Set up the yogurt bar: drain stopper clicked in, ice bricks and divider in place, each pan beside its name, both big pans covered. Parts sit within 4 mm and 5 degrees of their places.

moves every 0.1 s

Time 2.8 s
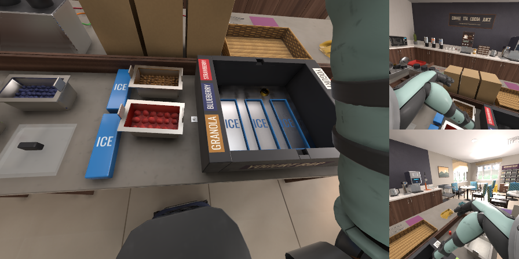C562 R593486282483561577593483533081t513490603i518589604m503590605e527492279 L472497283559561552563505423080t513510603i518411604m503411605e392495238 E488540

R501499499 L501499499
R501497498 L501496498
R501491497501500500500e499496499 L501490497e500493496
R501484495e498489496 L501484496501500500500e499485492
R503475488502500501500e499480492 L501479495e499480490
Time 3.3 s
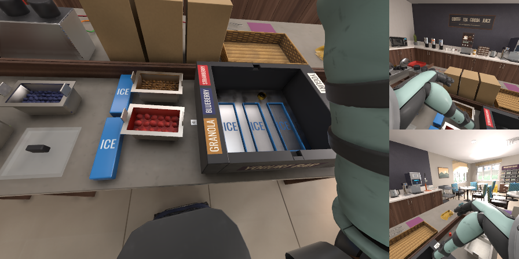C561 R592486284483560578593483533081t513490603i518589604m503590605e527494280 L472498285559561553563505423080t513510603i518411604m503411605e391497238 E488540

R504467480504500501500e502471486 L501476496e500478490
R505459476505500501500e503464480 L501473498e501477490
R505462479505500501500e502466482 L501475499e501478491
R504469483504500501500e502471486 L500479500501500500500e500480493
R504468482504500501500e502470485 L500479500e500479492
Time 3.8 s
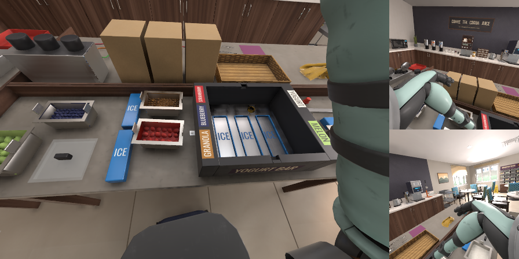C557 R593483283482554582593482532081t513490603i518589604m503590605e527490279 L470501293559561553564506423080t513510603i518411604m503411605e390499241 E488540

R504469482504500501500e502471486 L501480499e500479492
R504470482503500500500e502472486 L501479499e501479493
R504470482503500500500e502472486 L500478499e501479493
R504470483504500501500e502472486 L500479500e501479493
R504471483504500501500e503472486 L500479500e501479494
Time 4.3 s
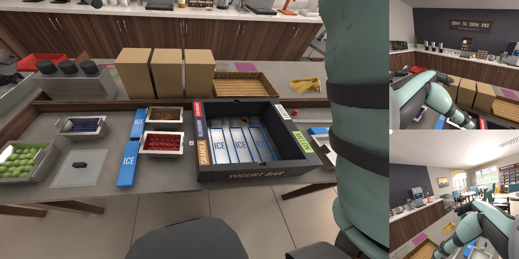C553 R592482282481547586593481531081t513490603i518589604m503590605e526490279 L468506302559560554564506423080t513510603i518411604m503411605e389505245 E488540

R504472484503500501500e503473487 L500479500e501479494
R504473485503500501500e502474488 L501480500e501480495
R504473485503500501500e502474488 L501480500499500500500e502480495
R504473485503500500500e502474488 L501480500e502480495
R504473485503500500500e502474488 L500480500e501480495
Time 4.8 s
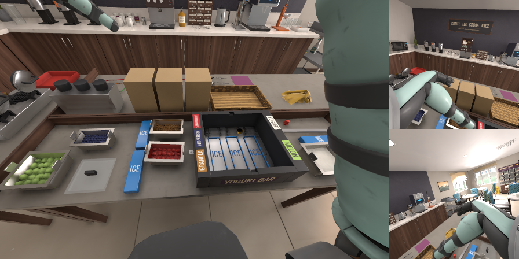C549 R593482282480542589593480530081t513490603i518589604m503590605e526489279 L466510310559561553564505423080t513510603i518411604m503411605e388507249 E488540

R503474486e502475489 L500480500e501480495
R503477487502500501500e502477491 L500482500e501481496
R503481490502500501500e501479494 L500486501e500483497
R502488494e501485497 L500491501e500488498
R501494497 L500497501499500500500
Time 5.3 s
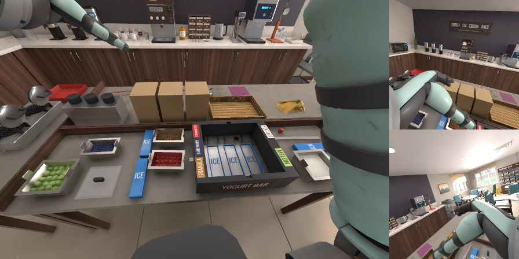C547 R592484283479539590593480530081t513490603i518589604m503590605e526489280 L464515316559561553564505424080t513510603i518411604m503411605e387510252 E488540

R501498499
hold
hold
R501498497501500500500
hold
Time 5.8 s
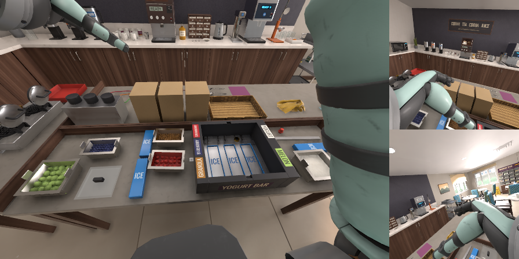C547 R592484282480539590593480530081t513490603i518589604m503590605e526488279 L464515316559561553564504423080t513510603i518411604m503411605e387509252 E488540

L502498497
L503502498498502499500
L505506497495504496500
L507510495492505494500e497505500
L509513492490506492500e497505499
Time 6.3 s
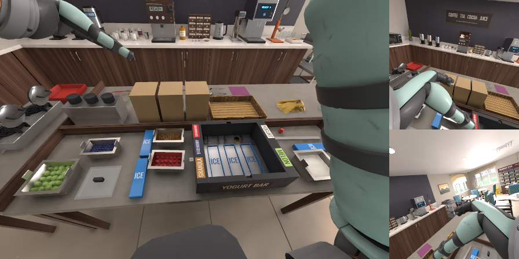C547 R592484282479539590593480530081t513490603i518589604m503590605e526488279 L467519314566562543559493420080t513510603i518411604m503411605e386511252 E488540

L512514489487508489500e496508500
L514515486485510486500e495511500
L516514483483510483500e492513499
L517511481481510479500e492514499
L518506479479510476500e491515498
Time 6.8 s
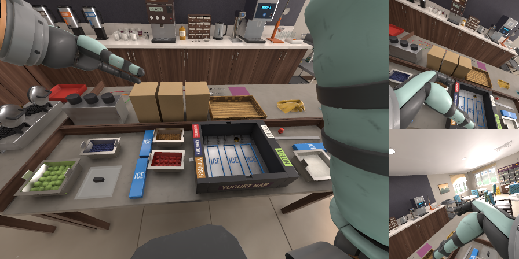C547 R592484282479538590593480530081t513490603i518589604m503590605e526488280 L476526305589545512536451420080t513510603i518411604m503410605e382517252 E488540

R501499499 L518500478477510472500e491518498
L516491479475508468500e491519497
L512483482474505464500e491519495
L506475488472502461500e490519493
L499468496471499460500e490519493
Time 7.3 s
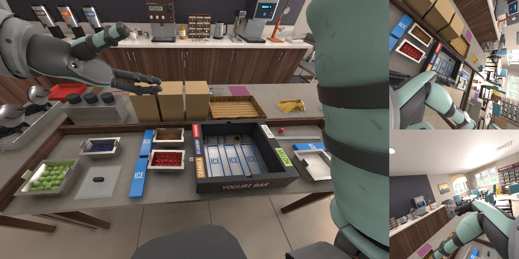C547 R593483282479539590593480530081t513490603i518589604m503590605e526488279 L482516296598482496482413455080t513510603i518411604m503410605e377526249 E488540

L490465506469495458500e491519492
L480467517467491457500e491519490
L469472528466488458500e491520489
L460481537464485459500e492519489
L452494542462482461500e492519488
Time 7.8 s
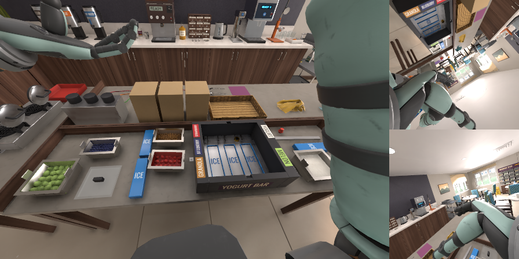C547 R592483282479539590593480530081t513490603i518589604m503590605e526488279 L468501309561431539427432494080t513510603i518411604m503410605e372536243 E488540

L448508543461480463500e492517487
L445523542460479466500e494514486
L445537537459479470500e495512486
L449550529459479473500e495511486
L454556519459480476500e496509487
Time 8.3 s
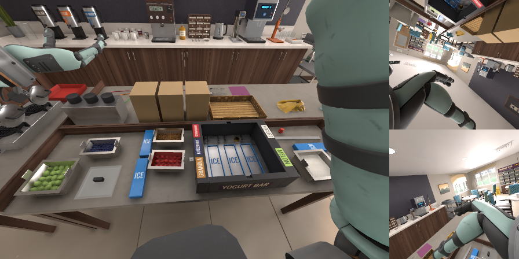C547 R592483282479538590593480530081t513490603i518589604m503590605e527488279 L434522334494475597401486490080t513510603i518411604m503410605e369543235 E488540

L460561508460483479500e496509486
L468564498461485481500e497509488
L475560489463486484500e498504489
L482556483465489486500e498504490
L488548479469492488500e499504492
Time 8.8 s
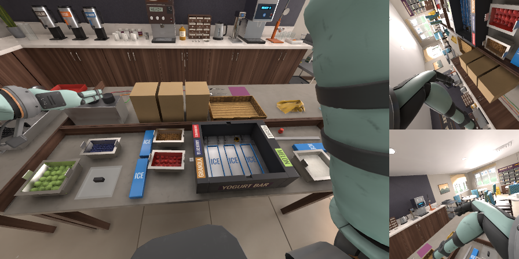C547 R592484283479538590593480530081t513490603i518589604m503590605e527488280 L418558330473547584405503468080t513510603i518411604m503410605e367547228 E488540

L492541477472493490500e499502493
L495534477475495492500e499501494
L498527478479497493500e499504495
L500519481484497495500e499503496
L501513485488498496500e500500498
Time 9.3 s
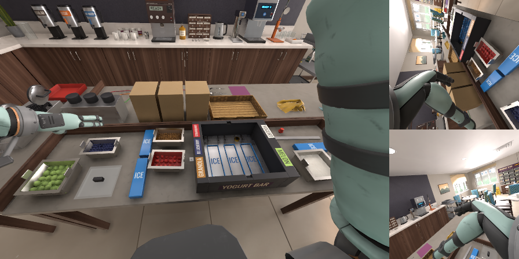C547 R593483282480539590593480530081t513490603i518589604m503590605e527488279 L415575318476578557408501460080t513510603i518411604m503410605e367547224 E488540

L501507490492499497500e500501499
L501502494496500499500
hold
hold
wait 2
L502498499
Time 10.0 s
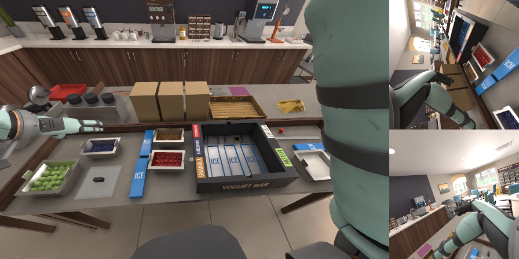C547 R592484282480539590593480530081t513490603i518589604m503590605e527488280 L415577316477582552408500460080t513510603i518411604m503410605e367548224 E488540

L503497499
hold
L502497499
hold
hold
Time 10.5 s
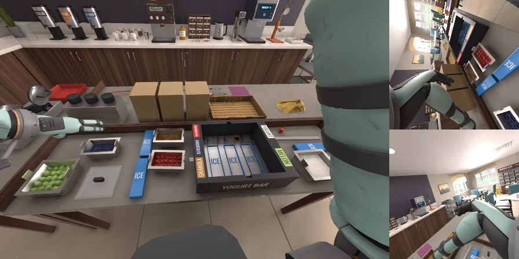C547 R592484282480538590593480530081t513490603i518589604m503590605e527488280 L416577316477582553408500460080t513510603i518411604m503410605e367548224 E488540

hold
R503498499500501500500
R507496500502503498500
R514491501504506494500e510506514
R522485500507511490500e518510523
R528479499509515485500e526514530
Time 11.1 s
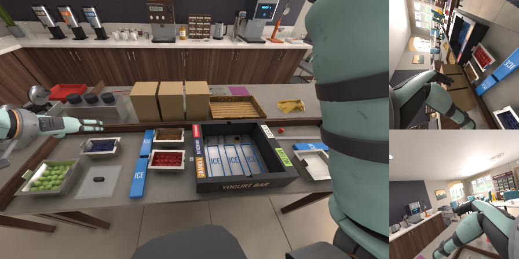C547 R598479283492535593594470519081t513490603i518589604m503590605e531490285 L416576316477582553408500460080t513510603i518411604m503410605e367547224 E488540

R530472497510519479500e533520536
R528465493511522473500e541527539
R519458489510523465500e550534539
R504452490508524457500e558542536
R483450497504522450500e564548529
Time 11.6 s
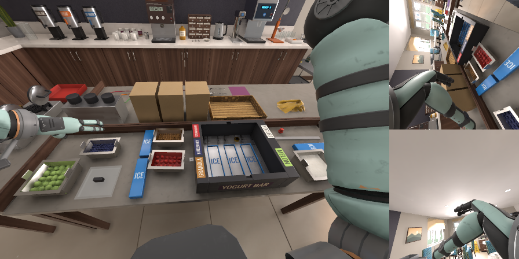C547 R610459279543508590560424478081t513490603i518589604m503590605e556505304 L416577316477582553408500460080t513510603i518411604m503410605e367548224 E488540

R460454510498518444500e568551520
R438466528491513439500e573553509
R421488549484507436500e575552495
R413519567475501436500e573547483
R416552578466495440500e568537470
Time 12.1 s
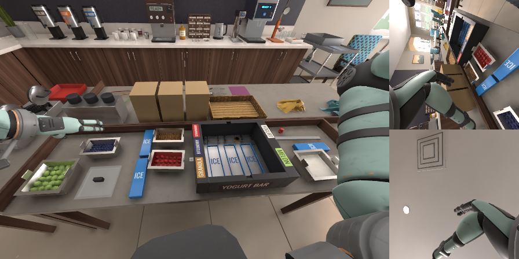C547 R575447300547471583452412497081t513490603i518589604m503590605e594531305 L416576316477582553408500460080t513510603i518411604m503410605e366547223 E488540

R427584581458490446500e561529463
R437616581451485452500e549521461
R446643578447480458500e537520466
R460657563447477469500e525520474
R477653539450479481500e519518479
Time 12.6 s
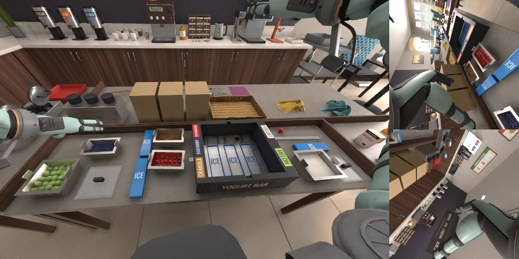C547 R542515343514529595402490517081t513490603i518589604m503590605e617544287 L416577316477582553408500460080t513510603i518411604m503410605e366548224 E488540

R493635516456484491500e516512480
R504610499463489498500e512507482
R508585491471494501500e508506487
R508560490479497502500e506504491
R506536492487499501500e504504495
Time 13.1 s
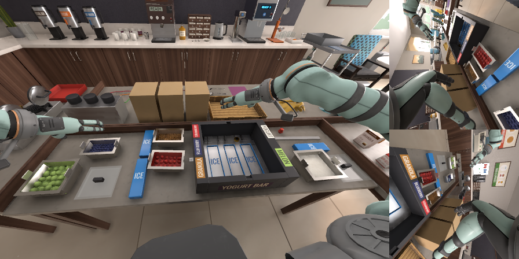C547 R541570344501577564400501501081t513490603i518589604m503590605e623548277 L416576316477582553408500460080t513510603i518411604m503410605e366547223 E488540

R503515496494500501500e500501499
hold
hold
hold
hold
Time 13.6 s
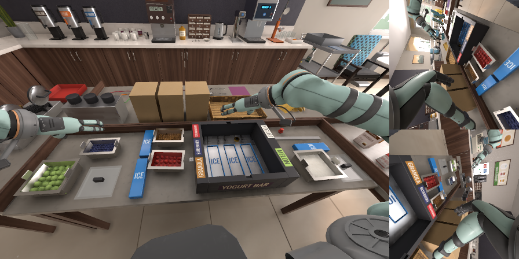C547 R542577343500582557400500501081t513490603i518589604m503590605e624548277 L416577316477582553408500460080t513510603i518411604m503410605e366547224 E488540

hold
hold
R501497498
hold
hold
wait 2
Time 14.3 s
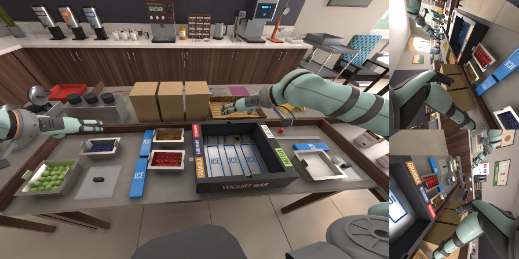C547 R543577342500582557400500501081t513490603i518589604m503590605e624547276 L416576316477582553408500460080t513510603i518411604m503410605e366547224 E488540

E509507
E528522
E547537
E549539
E534527
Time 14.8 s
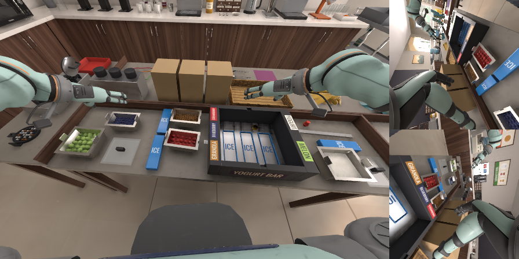C554 R560574336509582557401500516081t513490603i518589604m503590605e631545259 L431574329485582555403500474080t513510603i518411604m503410605e368545246 E497547

hold
hold
hold
hold
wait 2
B500499500
